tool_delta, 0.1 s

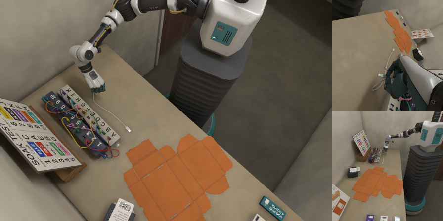R -243 1137 605, -11 99 -12, 76 1 -65, 0, tips 15 39 106, 20 52 108, 7 44 66, -10 42 59, -22 41 53. Base. Camera 2041, 10 91 40, 99 -11 0

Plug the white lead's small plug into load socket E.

R548491516500519498500t503504498i500496497m500500500r500500500l500500500 B500500500
